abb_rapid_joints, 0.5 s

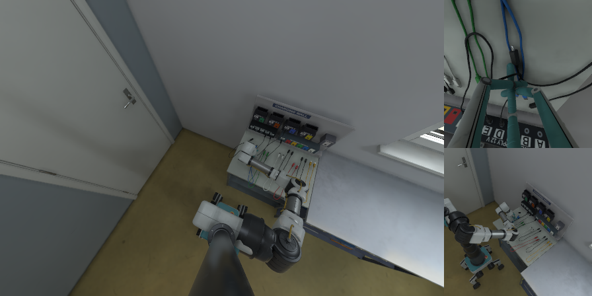R joints 55 18 -92 93 32 -87 17, 588 -14 776, 36 -17 -92, 44 90 0, 51, tips 0 17 185, -41 -13 179, 21 -29 183. Torso joints 429. Base. Camera 38 20 1932, 38 18 -91, 41 -91 0
MoveAbsJ [54.8,18.0,-91.6,93.1,32.1,-86.7,17.3], vmax, fine, tool0;
g_MoveTo 51.4;
Set_thumb [0.0,17.5,184.9];
Set_index [-40.6,-12.9,178.6];
Set_middle [21.0,-29.4,183.4];
Set_torso [429.1];
Set_base [0.0,0.0,0.0];

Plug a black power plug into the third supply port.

MoveAbsJ [54.8,18.0,-91.6,93.1,32.1,-86.6,17.4], vmax, fine, tool0;
g_MoveTo 65.7;
Set_thumb [0.0,21.0,182.5];
Set_index [-42.6,-25.3,171.4];
Set_middle [44.5,-26.1,169.1];
